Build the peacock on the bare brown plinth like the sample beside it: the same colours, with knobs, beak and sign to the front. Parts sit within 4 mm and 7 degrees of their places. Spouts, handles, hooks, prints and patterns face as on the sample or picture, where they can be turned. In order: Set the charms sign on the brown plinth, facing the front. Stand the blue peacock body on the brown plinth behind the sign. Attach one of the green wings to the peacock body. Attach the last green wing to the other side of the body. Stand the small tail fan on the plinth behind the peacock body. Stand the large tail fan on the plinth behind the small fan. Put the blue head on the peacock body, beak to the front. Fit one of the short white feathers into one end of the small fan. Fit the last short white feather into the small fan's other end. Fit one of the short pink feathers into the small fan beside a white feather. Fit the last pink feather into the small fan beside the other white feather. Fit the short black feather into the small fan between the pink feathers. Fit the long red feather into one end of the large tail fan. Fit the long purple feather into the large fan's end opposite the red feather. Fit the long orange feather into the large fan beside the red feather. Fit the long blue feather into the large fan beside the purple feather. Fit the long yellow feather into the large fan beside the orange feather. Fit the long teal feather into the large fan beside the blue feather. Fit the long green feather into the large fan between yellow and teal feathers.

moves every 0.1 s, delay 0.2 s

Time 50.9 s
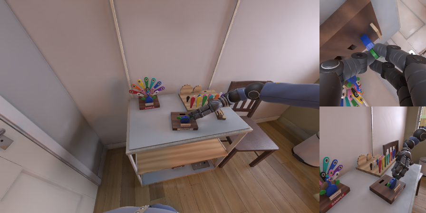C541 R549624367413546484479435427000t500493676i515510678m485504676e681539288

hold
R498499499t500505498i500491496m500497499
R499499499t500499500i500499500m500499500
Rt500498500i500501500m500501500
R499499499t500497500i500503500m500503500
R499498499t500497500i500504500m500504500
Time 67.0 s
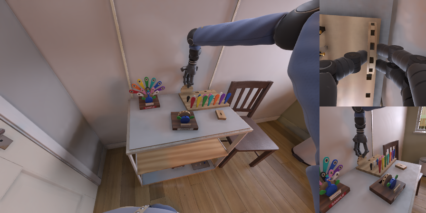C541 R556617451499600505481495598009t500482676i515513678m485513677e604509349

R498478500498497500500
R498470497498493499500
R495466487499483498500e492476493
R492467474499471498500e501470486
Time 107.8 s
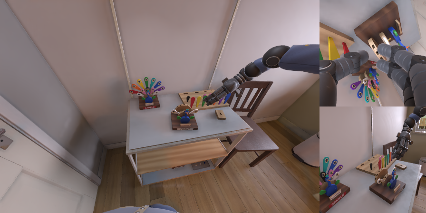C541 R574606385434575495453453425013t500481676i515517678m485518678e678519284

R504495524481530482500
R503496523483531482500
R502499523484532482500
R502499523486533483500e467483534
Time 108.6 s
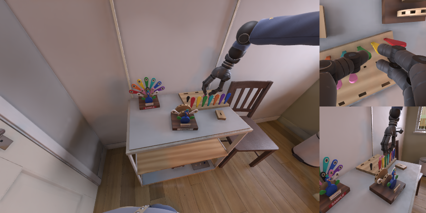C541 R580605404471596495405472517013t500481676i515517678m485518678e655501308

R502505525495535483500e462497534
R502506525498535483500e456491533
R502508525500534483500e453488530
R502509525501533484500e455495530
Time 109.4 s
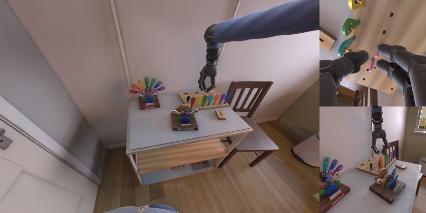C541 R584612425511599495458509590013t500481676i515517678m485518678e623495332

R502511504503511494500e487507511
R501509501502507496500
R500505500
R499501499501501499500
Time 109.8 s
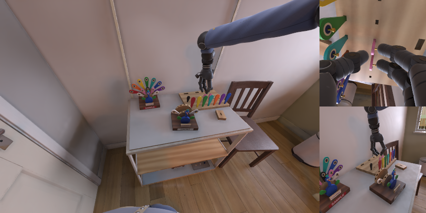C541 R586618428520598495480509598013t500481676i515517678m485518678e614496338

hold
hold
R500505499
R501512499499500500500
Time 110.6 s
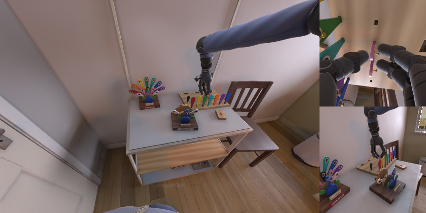C541 R587625428521598495481509598013t500481676i515517678m485518678e614500340

R500503498502500500500t500504500m500495500
R500500499504500500500i500495500m500495500
R500498499505500501500t500504500i500495500m500495500
R499498498505500501500t500504500i500495500m500495500
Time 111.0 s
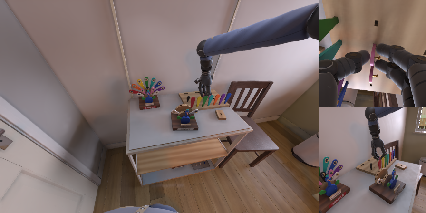C541 R588628428521598497481508598007t500484676i515514678m485514678e616502340

Rt500499500i500495500m500495500
Rt500504498i500496498m500496498
Rt500511495i500493496m500493496
Rt500516493i500490495m500491495
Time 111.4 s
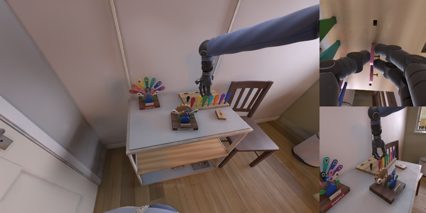C541 R588627428520598502481502598003t500485677i515510678m485510679e620501337

R499498499
Rm500489496
R499495499
R499490499
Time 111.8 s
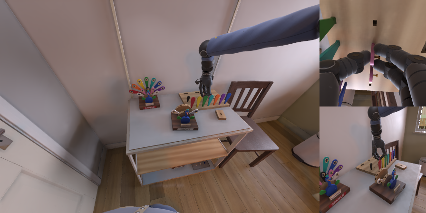C541 R588627428520598502481502598001t500487676i515510678m485510678e620501337

R499482499500499500500e497492498
R499475499500497500500e495487496
R497467497498491499500
R492461494496483499500
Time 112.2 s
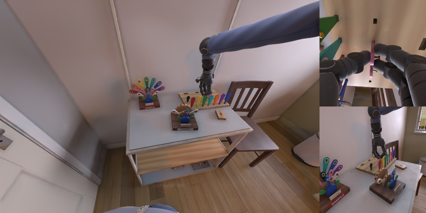C541 R588621428520598502479502598000t500487676i515510678m485510678e619497335

R485457489494474498500
R476458482492467497500e480467490
R469462477491462497500e476465490
R465468475490459497500e476468491
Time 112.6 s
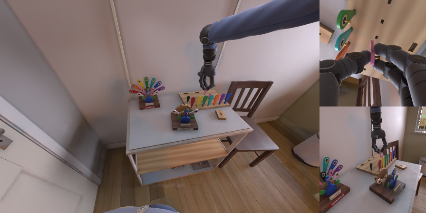C541 R584607425521598502453508588000t500487676i515510678m485510678e617489332

R464477473488458497500e476474493
R464483473488457497500e475477494
R463488473488457498500e475479494
R463490473487457498500
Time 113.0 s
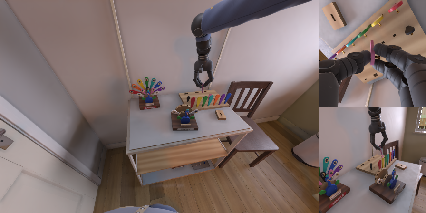C541 R570596414524597502413521545000t500487676i515510678m485510678e608475327

R463493473487458498500
R463495473487458498500e473484496
R463498472487458498500e471484496
R462499472487458498500e471486497
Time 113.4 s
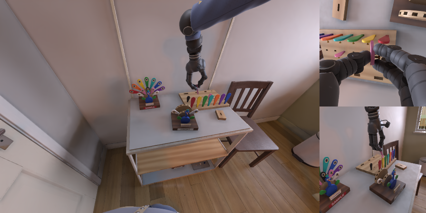C541 R556592403527596501405526482000t500487676i515510678m485510678e598465324

R461502470486457498500e471488498
R460505469486458499500e470490498
R461508468486460499500
R462510469487463499500
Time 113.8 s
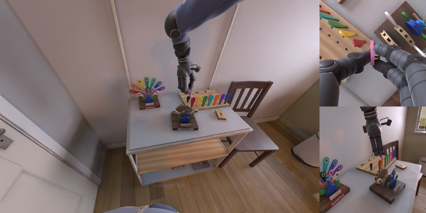C541 R540593391530596500436520426000t500487676i515510678m485510678e585458321

R467513472489468499500
R473516475491475499500e478501505
R482518480492481500500e484503507
R490518486494486500500e491506508
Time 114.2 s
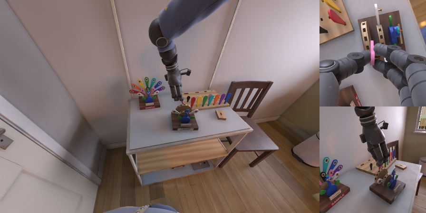C541 R525599378532595499484505401000t500487676i515510678m485510678e571455321

R498516491496491500500
R502512495498494500500
R502506498
hold
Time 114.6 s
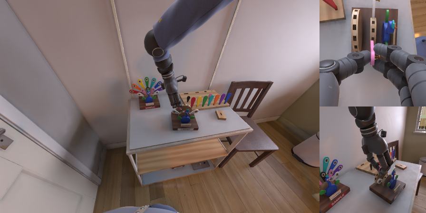C541 R523606374533595498500498400000t500487676i515510678m485510678e569457323

R499499499500500500500
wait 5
R501501499498500500500
R502503499
R502503500498500500500
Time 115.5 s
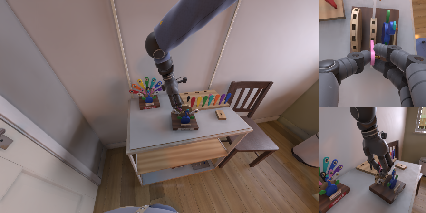C541 R524607374532595498501498400000t500487676i515510678m485510678e569458324

R501502499
R500501499
R500502499
R501502499
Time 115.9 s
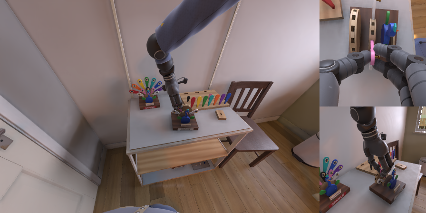C541 R525608373532595496501495400000t500487676i515510678m485510678e570459325

R501502499
R501501499
hold
hold
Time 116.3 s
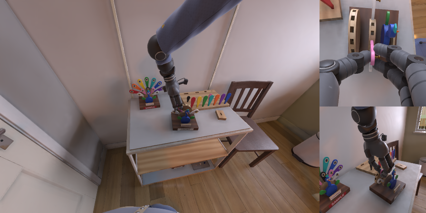C541 R526609374532595496501495400000t500487676i515510678m485510678e570459325

hold
R501501500500500501500
R503503500500500502500e516511508
R504505499e520515511
R504506499500501501500e518515511
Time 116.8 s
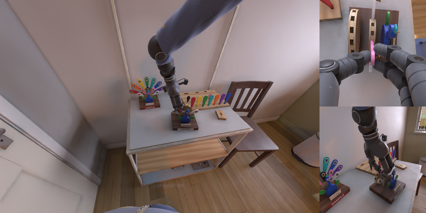C541 R526610374531595496501495400000t500487676i515510678m485510678e573461326

R503506499e511511508
R502504499
R501503499
hold
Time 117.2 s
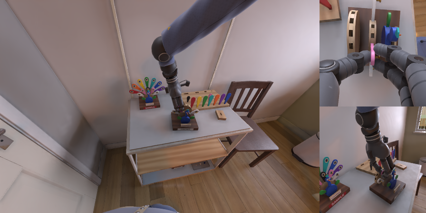C541 R528612374530595495500495400000t500487675i515510678m485510678e578464329

hold
hold
R500501499t500506498i500494498m500494498
R499500499t500499500i500499500m500499500
R499499499t500499500i500501500m500501500
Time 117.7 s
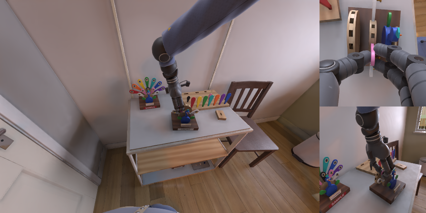C541 R528612374530595495500495400000t500488675i515510678m485510678e578465329

R499499498t500498500i500503500m500503500
Rt500497500i500504500m500504500
R498497499
R496492500i500503500m500503500
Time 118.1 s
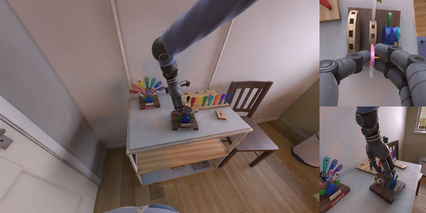C541 R528612374530595495500495400004t500485676i515512678m485512678e578464329

R495485500i500503500m500503500
R494476501501503500500t500499500
R497471505503507501500
R509474515505515501500t500499501e512494491
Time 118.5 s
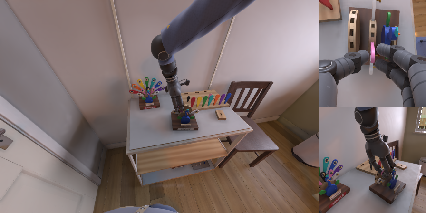C541 R527610374530595495500495400011t500483676i515516678m485516678e577463328

R524482524507524501500e521502496
R535490530508532502500e531510501
R540496532509537502500e537516504
R540500531510540502500e537519505
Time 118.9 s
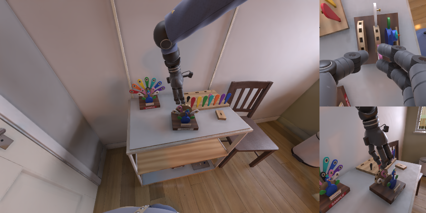C541 R531600380528596496479502402013t500481677i515517678m485517678e583460324

R538502528510542501500e535521505
R536502526510542501500e533521505
R535503525509542501500e532522505
R534503524509542501500e530522505
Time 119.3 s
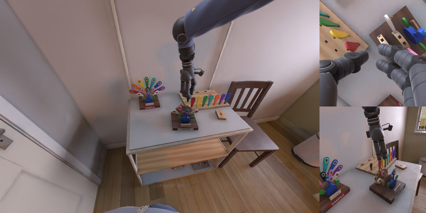C541 R549600394521598494425512435013t500481677i515517678m485517678e601469325

R533504524508542501500e528524505
R533504524507543501500e526524505
R533505523506543501500e524525505
R533505524506543501500e522525505
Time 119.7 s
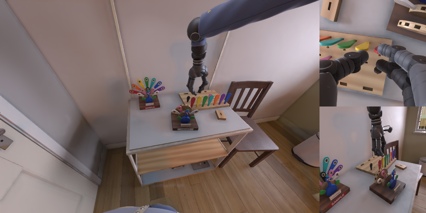C541 R563602405515599494401515492013t500481677i515517678m485517678e613478327

R534506524505543501500e521526506
R535506525504543501500e518526507
R536508525504542501500e516527508
R536510525503540500500
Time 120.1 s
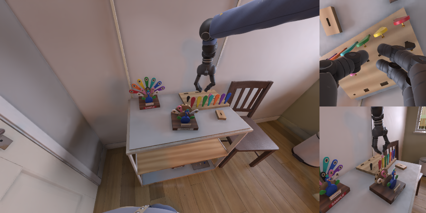C541 R577605415509599492416511552013t500481677i515517678m485517678e621488329

R535511524502536500500
R530513521501529500500
R525514516501523500500
R517514511501517500500
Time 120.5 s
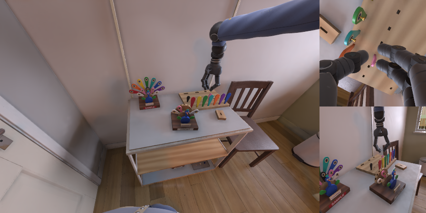C541 R592610426503600491456509589013t500481677i515517678m485517678e626498332

R511514507501512500500
R505512503501508500500e501511505
R502509500501505500500e501507503
Re501505502
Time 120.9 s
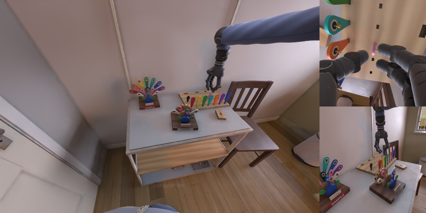C541 R599616431501600491478509597013t500481677i515517678m485517678e627505334

hold
hold
R499505499500500499500
R498512499
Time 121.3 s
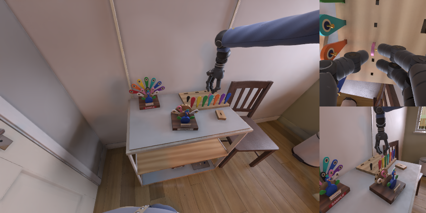C541 R600618431501600492481508598013t500481677i515517678m485517678e628505334

R498517499
R499516498
R499513498
R499508498t500505500i500496500m500495500
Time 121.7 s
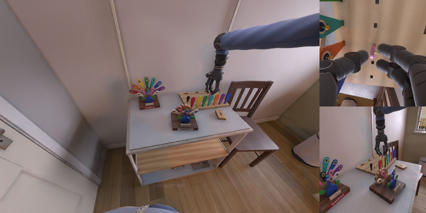C541 R600624431501600491481509598013t500481677i515517678m485517678e629509335

R499503498502500500500t500506500i500495500m500494500
R499500498503500500500t500506500i500495500m500494500
R499498498505500501500t500506500i500495500m500494500
R499498499505500501500t500501499i500499499m500498499
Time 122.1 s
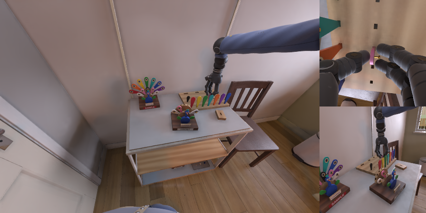C541 R600628430501600493481507598005t500486677i515514678m485513679e631510334

Rt500506497i500495498m500495498
Rt500512494i500491496m500491495
Rt500516492i500488495m500488494
Rt500515493
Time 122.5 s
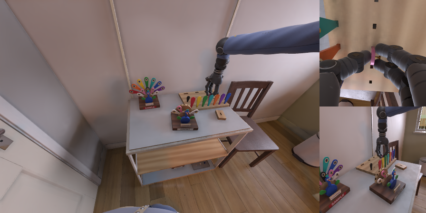C541 R600627430500600498481502598002t500487677i515513678m485511679e634510332

R499497499
R499492499
R499486499
R499478499500498500500e496490498
